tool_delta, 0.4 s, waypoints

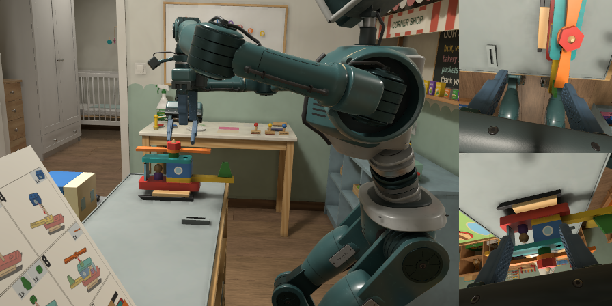R -138 251 1165, -3 76 -65, 100 1 -3, 60. L -98 157 984, 1 100 -1, 20 1 98, 70. Base. Camera 391, 1 24 97, 100 -3 0

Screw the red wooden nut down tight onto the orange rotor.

done
